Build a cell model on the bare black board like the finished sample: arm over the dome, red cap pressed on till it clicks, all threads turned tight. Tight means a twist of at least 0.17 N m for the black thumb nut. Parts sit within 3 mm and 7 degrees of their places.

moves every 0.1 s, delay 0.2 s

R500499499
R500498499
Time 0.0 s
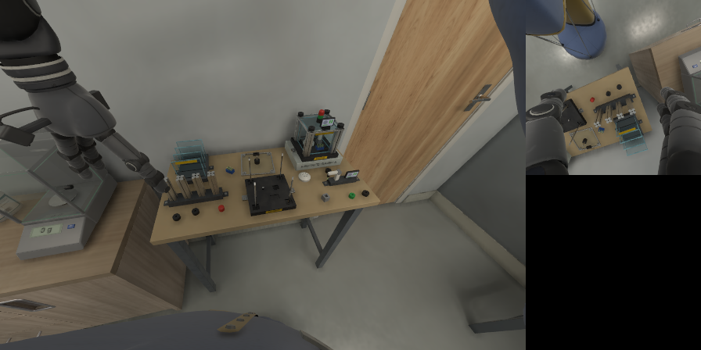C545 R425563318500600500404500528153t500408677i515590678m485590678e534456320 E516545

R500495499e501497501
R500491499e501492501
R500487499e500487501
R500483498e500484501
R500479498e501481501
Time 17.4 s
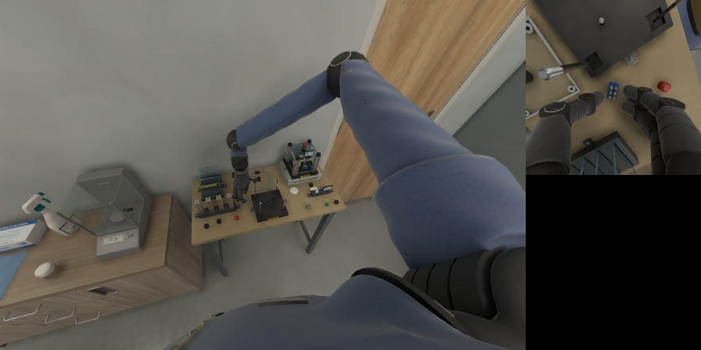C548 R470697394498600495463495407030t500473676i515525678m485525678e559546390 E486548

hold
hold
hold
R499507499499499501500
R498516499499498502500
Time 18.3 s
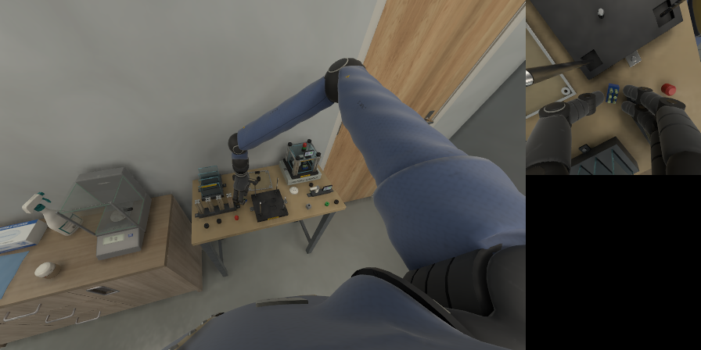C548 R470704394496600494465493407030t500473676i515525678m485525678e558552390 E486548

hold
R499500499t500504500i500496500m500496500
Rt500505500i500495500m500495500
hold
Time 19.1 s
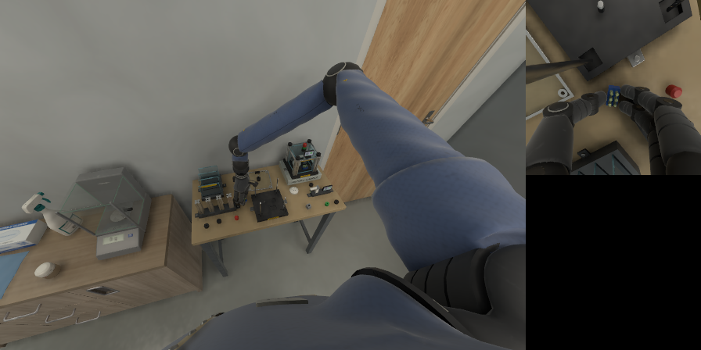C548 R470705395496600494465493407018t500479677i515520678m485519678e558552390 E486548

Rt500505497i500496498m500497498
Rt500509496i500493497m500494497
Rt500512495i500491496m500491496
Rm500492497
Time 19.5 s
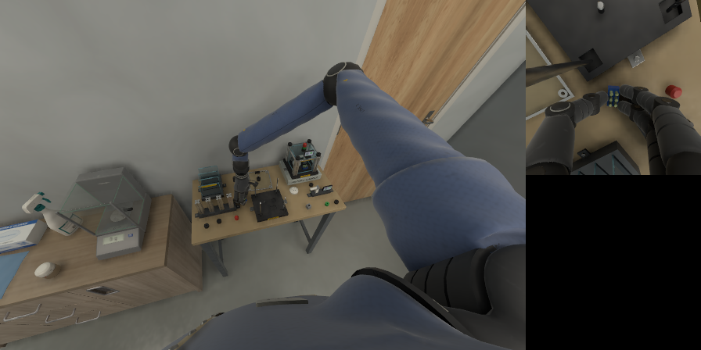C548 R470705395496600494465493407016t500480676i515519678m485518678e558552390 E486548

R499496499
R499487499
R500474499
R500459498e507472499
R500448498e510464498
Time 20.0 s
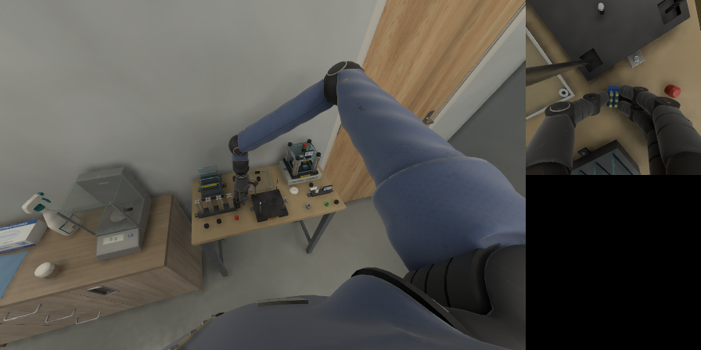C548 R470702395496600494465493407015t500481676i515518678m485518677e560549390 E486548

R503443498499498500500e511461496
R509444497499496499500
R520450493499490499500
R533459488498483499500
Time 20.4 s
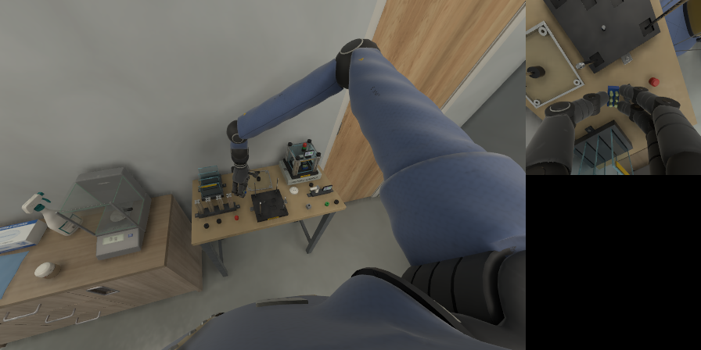C548 R471680394496600494466493406015t500481676i515518678m485518677e566532388 E486548

R544471485498477499500
R550481482498474499500e543487490
R553493481498472500500e548502490
R552504481497472500500e544510491
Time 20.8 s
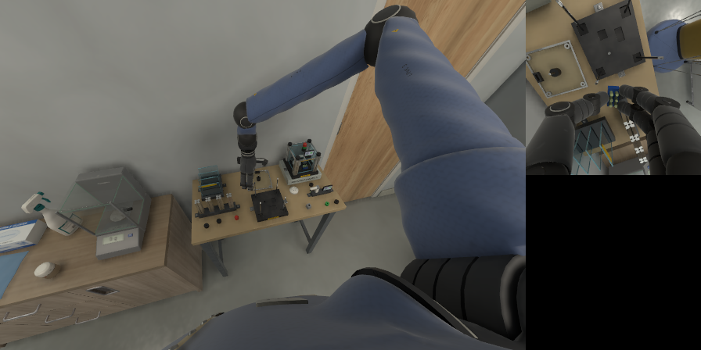C548 R486665389498600493492493401015t500481676i515518678m485518677e581521384 E486548

R547517482497475499500e541524493
R538526485498480499500e532530495
R523537490499487499500e515530500
R508543495e498530505
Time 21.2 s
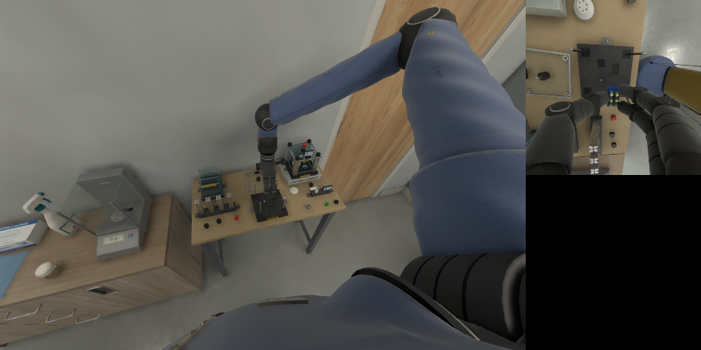C548 R507669382501599490530490405015t500481676i515518678m485518677e598529380 E486548

R500549497e489533508
R498550498
R499540499e498537503
R500527498e507536499
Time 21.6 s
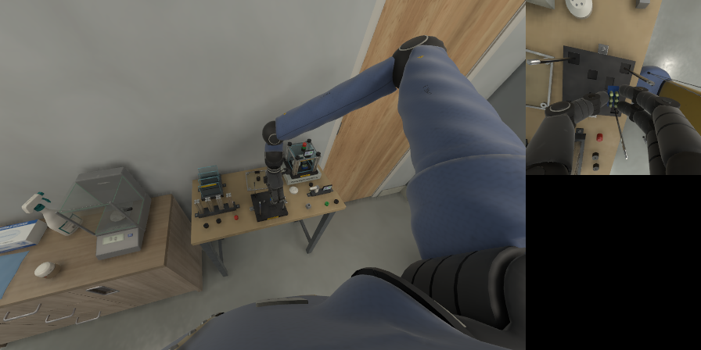C548 R511689381503599489537489408015t500481676i515518678m485518677e595542383 E486548

R500512498501500501500e508522498
Re505512499
hold
hold
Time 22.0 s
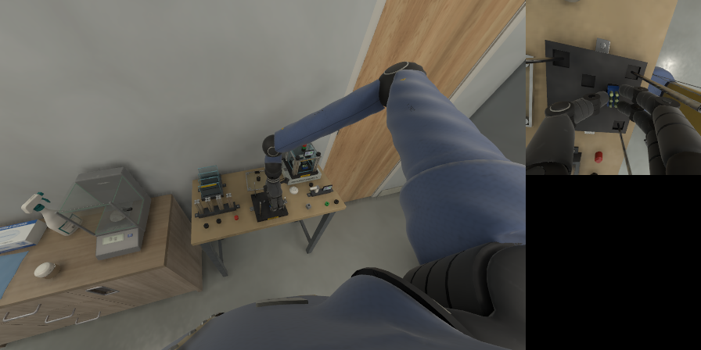C548 R511699380503599489537489408015t500481676i515518678m485518677e596551382 E486548

hold
hold
hold
R500500499501504500500
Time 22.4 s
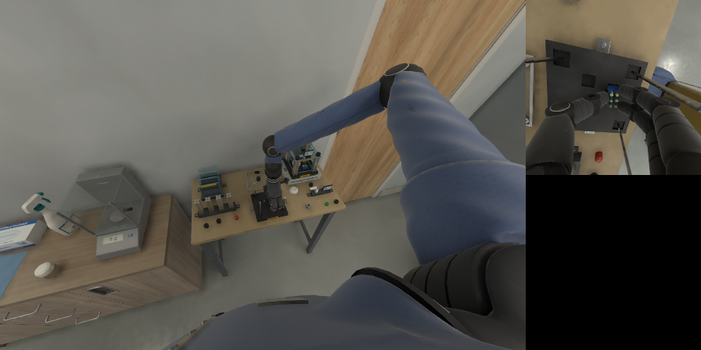C548 R511699380503599489537489408015t500481676i515518678m485518677e597551383 E486548

R500500500502507499500
R500501499502508499500
R499501499502506499500
R499502499501504499500
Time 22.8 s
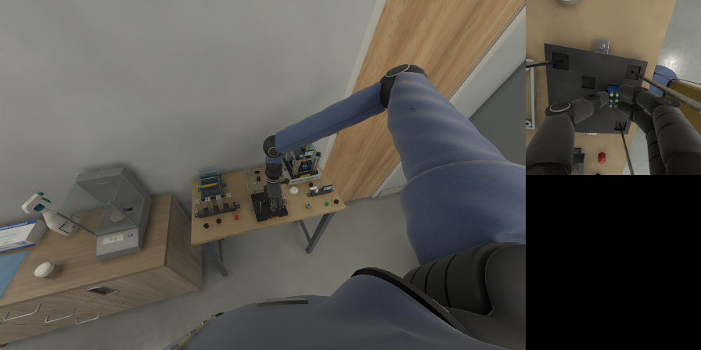C548 R511699381503600491531490405015t500481676i515518678m485518677e597552382 E486548

R498502498
R499502498
hold
hold
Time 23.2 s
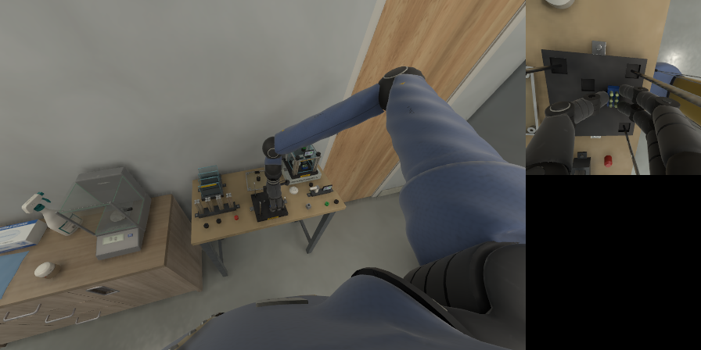C548 R511701380503600492526491404015t500481676i515518678m485518677e597554383 E486548

R500499499
hold
R499499499
hold
hold
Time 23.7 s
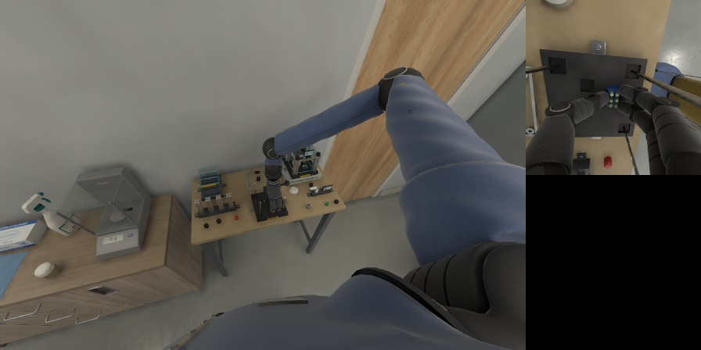C548 R511701381503600492526491404015t500481676i515518678m485518677e597554383 E486548

Rt500505499i500495499m500496499
R499498499t500499500i500499500m500499500
Rt500498500i500501500m500501500
R499497499t500497500i500503500m500503500
R500489499t500497500i500504500m500504500
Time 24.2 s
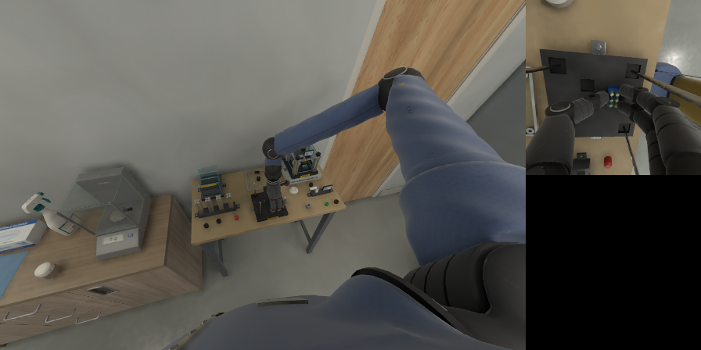C548 R511701381503600492526491404017t500479676i515519678m485518678e597554383 E486548

R500478499t500493500i500508500m500508500e505485499
R499464499t500489500i500511500m500511500
R499454498m500510500
R500449499
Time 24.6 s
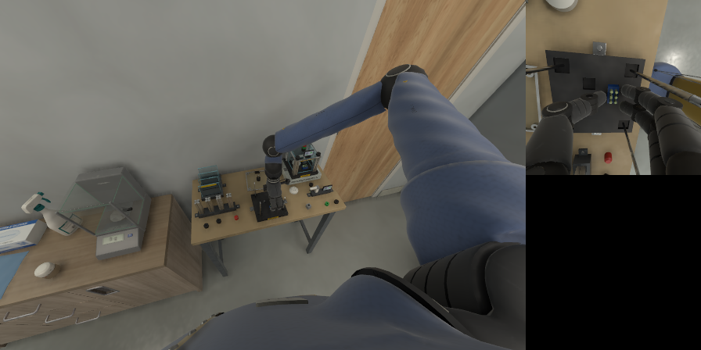C548 R511695381503600492526491404029t500474676i515525678m485524678e598548382 E486548

R502448499t500498500e512468493
R508454499500499500500e515470491
R517461500500497500500
R530476501500496500500
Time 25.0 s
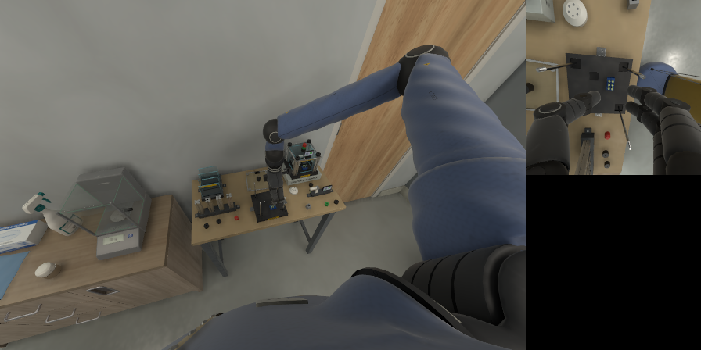C548 R511674381503600492526492404044t500467676i515532678m485532678e604535379 E486548

R541493501500495500500
R547507502500494500500
R547516501501494500500
R544523501501495500500e543526477
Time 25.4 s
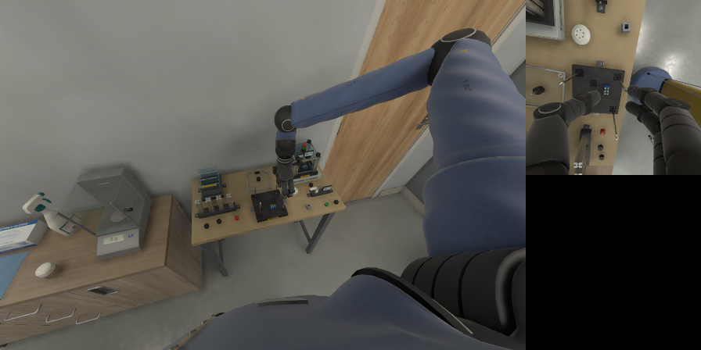C548 R526668382502600493533493406044t500466676i515532678m485533678e620533371 E486548

R542526501501495500500e539529477
R540530501501495500500e533524479
R537532501501495501500e527519481
R534536500501496500500
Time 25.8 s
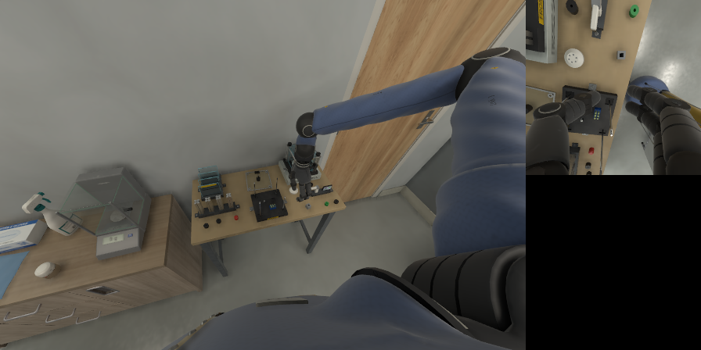C548 R544677383502600494540494409044t500466676i515532678m485533678e635542362 E486548

R529537500502497500500
R518532500502498500500
R508524499
R501512499501499500500e507520494
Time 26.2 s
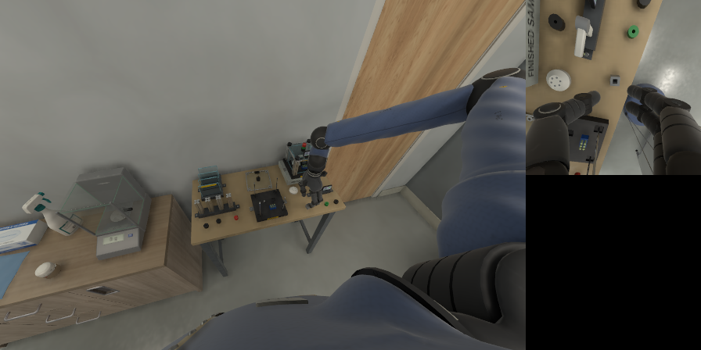C548 R558693384502600495545495411044t500466676i515532678m485533678e642550357 E486548

hold
hold
hold
hold
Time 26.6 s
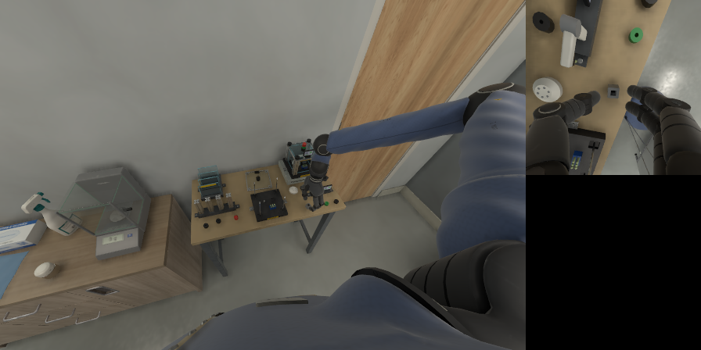C548 R559698384502600496546496411044t500466676i515532678m485533678e643554356 E486548

hold
hold
R499499499
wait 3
R499507498500502500500t500505500i500495500m500495500
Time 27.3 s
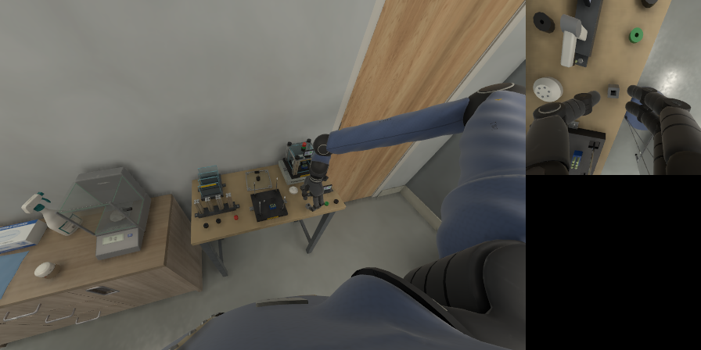C548 R559698384502600496546496411044t500466676i515532678m485533678e643554356 E486548

R500515498
R500515498500502500500i500495500m500495500
R499509498t500504500i500495500m500495500
R499503498t500504500i500495500m500495500
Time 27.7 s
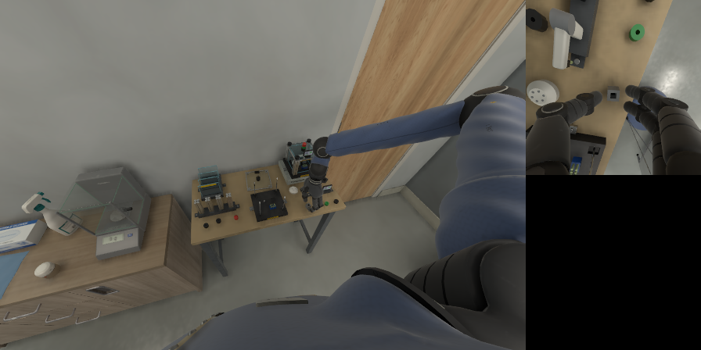C548 R559703383502600496544495410035t500471676i515528678m485528678e642557356 E486548

Rt500504500i500495500m500495500
R500499499t500504500i500495500m500495500
Rt500504500i500495500m500495500
Rt500504500i500495500m500495500
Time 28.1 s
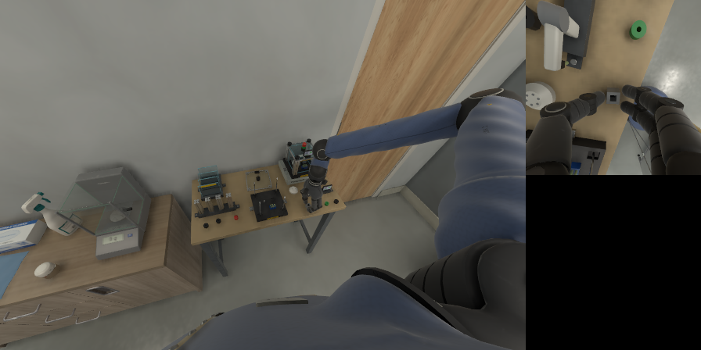C548 R559704383502600496544496410024t500476676i515522678m485522678e642558357 E486548

Rt500504500i500495500m500495500
Rt500499500i500499500m500499500
Rt500504499i500497499m500497499
Rt500509497i500493497m500494498
Rt500513495i500491496m500492496
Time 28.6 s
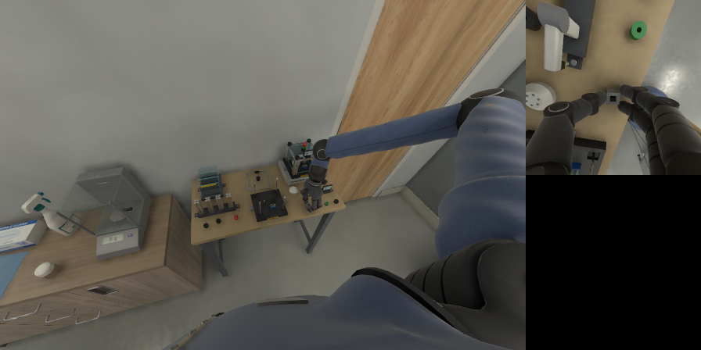C548 R559704383502600496544496410019t500477677i515519679m485518678e642558356 E486548

Rt500511496m500492497
R499497499t500512496i500491497m500491497
R498488499
R496478499500497500500
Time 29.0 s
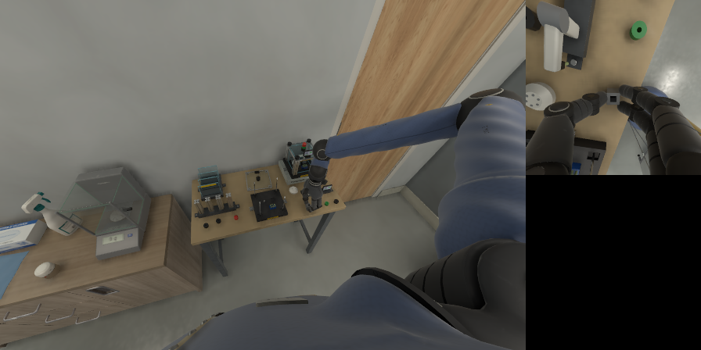C548 R559704383502600496544496410016t500479676i515518678m485518678e642558356 E486548

R486471501500489500500t500511496i500490497e495485505
R473470503500479500500e483482515
R460474506500469499500
R453480508500464499500
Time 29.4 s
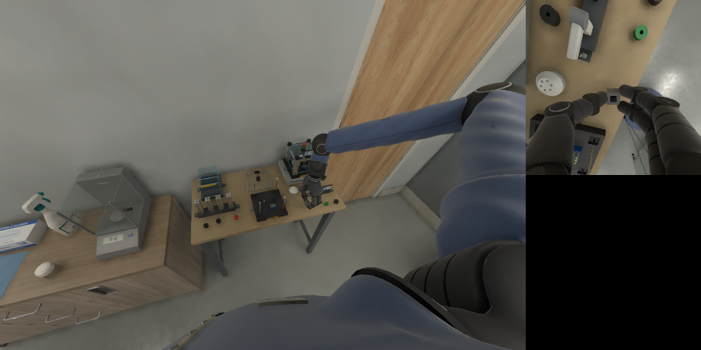C548 R553694384502600497558496418016t500480676i515518678m485518678e639552359 E486548

R449485509500460500500
R450490508500459500500e454490528
R449496507500458500500e449492528
R449501508500459500500e447496526
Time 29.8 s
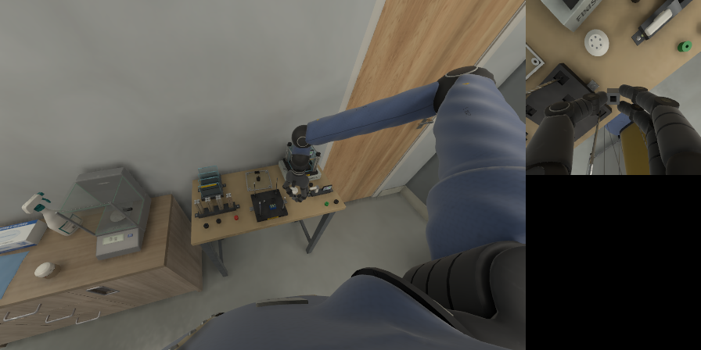C548 R534688388504600499592496462016t500480676i515518678m485518678e621548371 E486548

R452509507500462500500
R460517506500468500500
R475520504501480501500
R490518501501492501500
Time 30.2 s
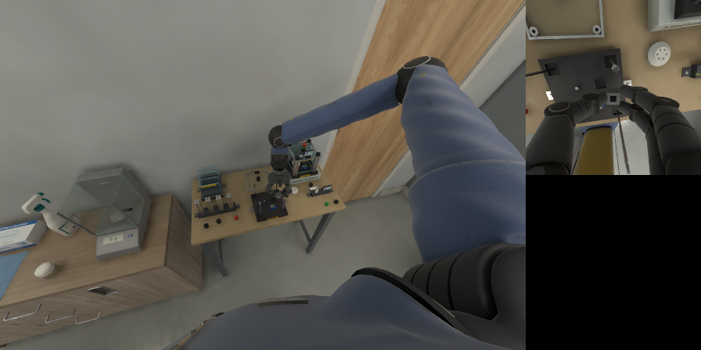C548 R514692392505600501599495516016t500480676i515518678m485518678e600548382 E486548

R499511498
hold
R499499499500500500500
hold
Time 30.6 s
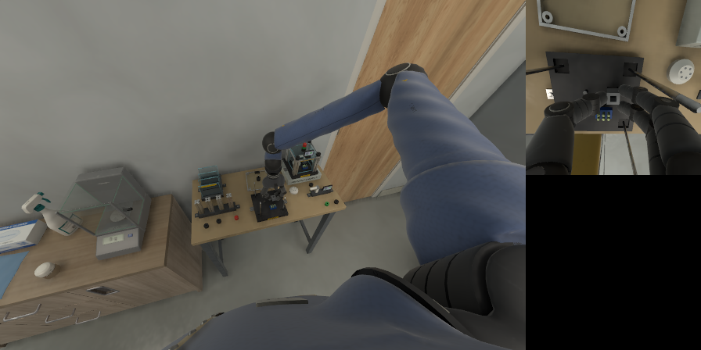C548 R512698392504600502597495524016t500480676i515518678m485518678e597551382 E486548

hold
hold
hold
R500498498
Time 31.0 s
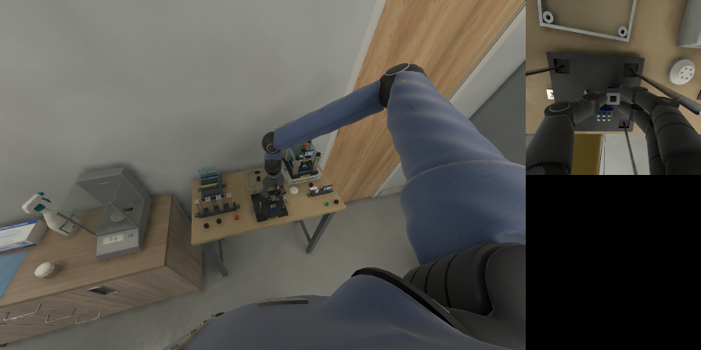C548 R512698392505600501597495524016t500480676i515518678m485518678e597551383 E486548

hold
R500498498
hold
hold
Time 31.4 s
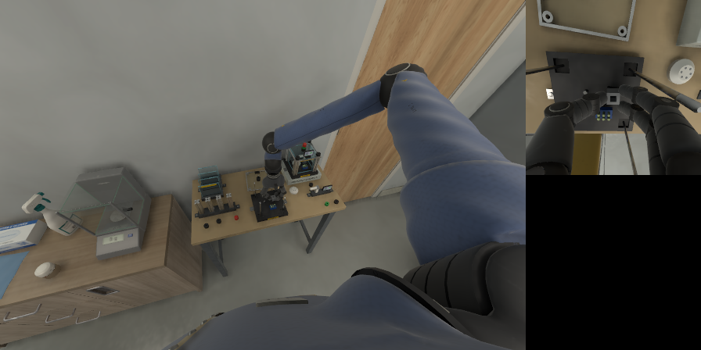C548 R512698392505600501597495524016t500480676i515518678m485518678e597551383 E486548

hold
R500501499500501500500
R500503500500502499500
R500504499
R499503498
R499504498
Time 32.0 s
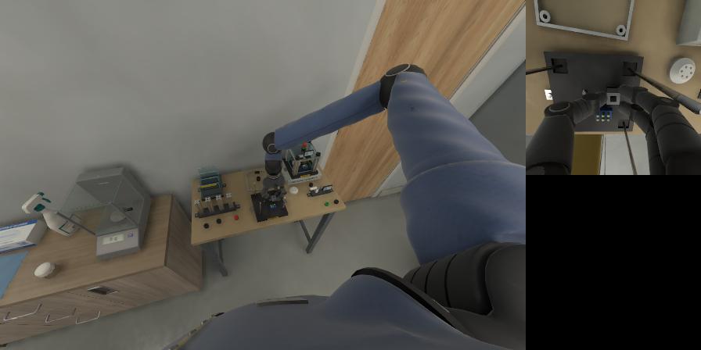C548 R512699392505600501597495522016t500480676i515518678m485518678e596552383 E486548

R499505499
hold
hold
hold
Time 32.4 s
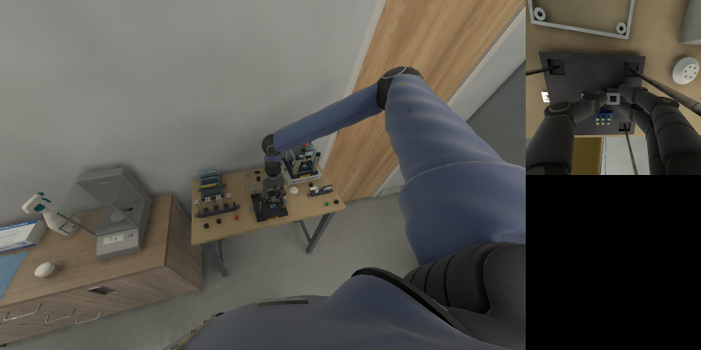C548 R512701392505600501597495522016t500480676i515518678m485518678e596554383 E486548

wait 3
R499500499
hold
hold
R500499499t500508497i500492497m500493498
Rt500503499i500497499m500498499
R499498499t500499500i500501500m500501500
Rt500498500i500502500m500502500
R499493499t500497500i500503500m500503500
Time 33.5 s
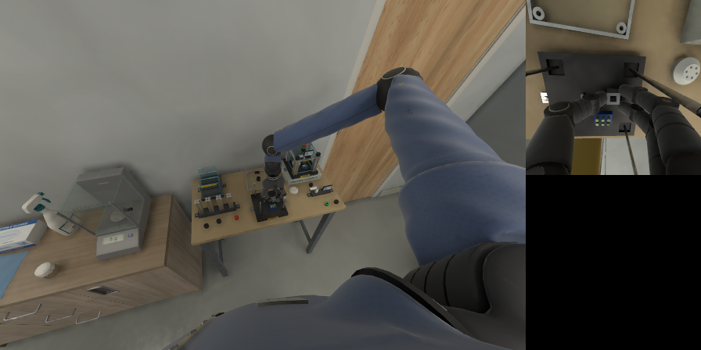C548 R512701392505600501597495522017t500479676i515519678m485518678e596554383 E486548

R500487499t500497500i500503500m500503500
R499482499i500504500m500503500e503489500
R499481498m500503500
R499487499
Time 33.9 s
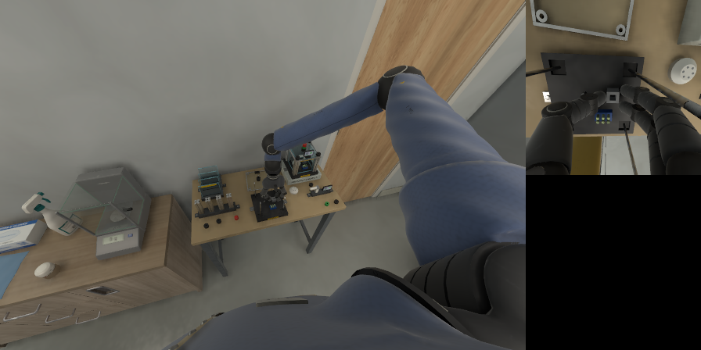C548 R512698392505600501597495522024t500476676i515522678m485522678e597551382 E486548

R499495499
hold
hold
Rt500499500
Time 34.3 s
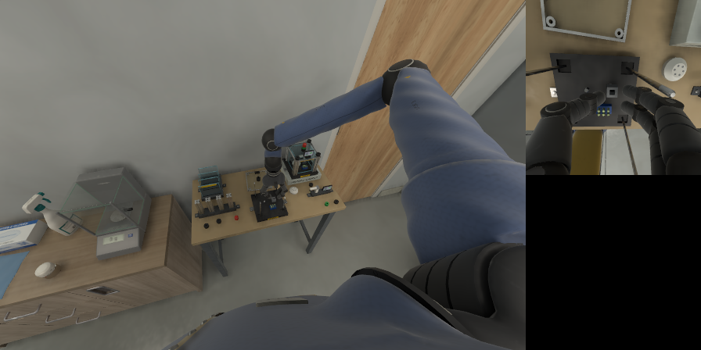C548 R512694392505600501597495522027t500475676i515524678m485524678e597549383 E486548

Rt500490504i500509503m500510503
Rt500470507i500531506m500531506
Rt500451504i500546503m500546503
Rt500449497i500554496m500554496
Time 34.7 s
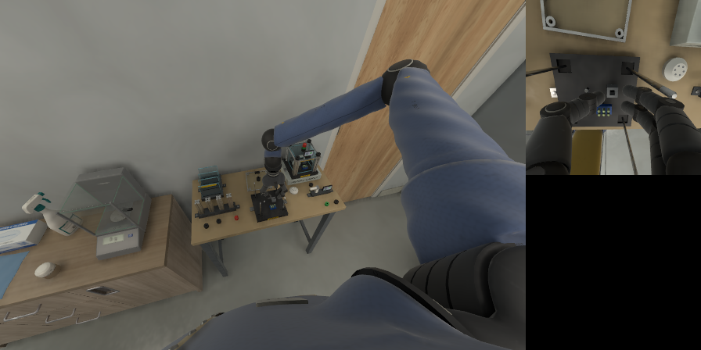C548 R512694392505600501597495522039t500469679i515530680m485530680e597549382 E486548

Rt500464494i500538494
Rt500481494m500521495
Rt500491497
Ri500502499
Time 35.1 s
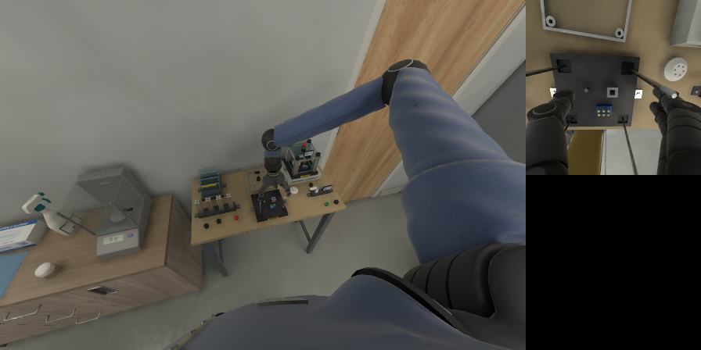C548 R512694392505600501597495522151t500413679i515587680m485586679e597549383 E486548

R499497499t500503500i500497500m500496500
R499490499t500513500i500489500m500488500
R500481498i500489500m500488500
R500470498t500510499i500490499m500489499
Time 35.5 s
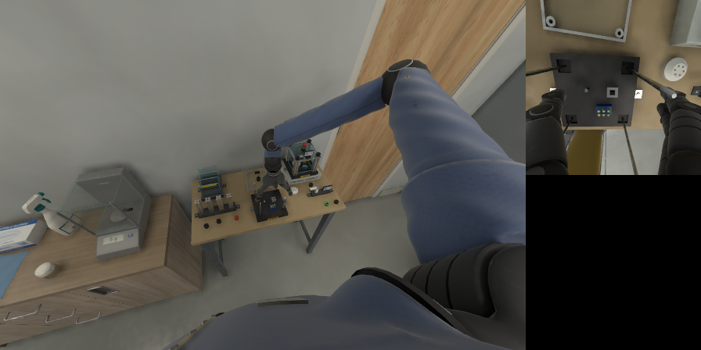C548 R512694392505600501597495522153t500411677i515587679m485587678e597548382 E486548

R499461499500502500500t500507499i500490499m500489499e508476496
R501455501500508500500t500506500i500490500m500489500
R505456503500516499500t500506500i500489500m500488500
R509463504500527499500t500507500i500488500m500487500
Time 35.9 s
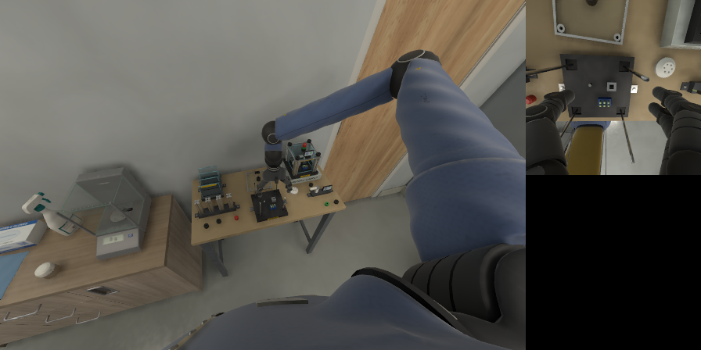C548 R512680392505600502598495520124t500425677i515572678m485571678e601539380 E486548

R511471507500535499500t500508500i500489500m500488500
R513478508500538499500t500508500i500489500m500488500e515496493
R512483508500538499500t500508500i500488500m500487498e515495493
R512486507500538499500t500509500i500488498m500488493
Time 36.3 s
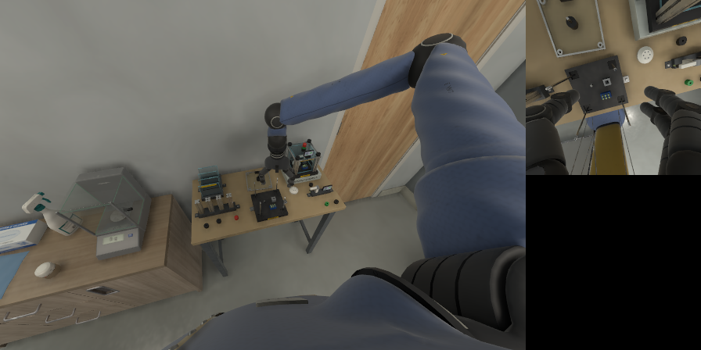C548 R516666395505600500597495478102t500433677i515559678m485556678e608534377 E486548

R512488507500538499500t500509500i500488493m500488488
R512489507501538499500t500510500i500488487m500495493
R512491507501538499500t500509500i500495493m500497494e516503493
R513493507501538499500t500511493i500497494e514496493
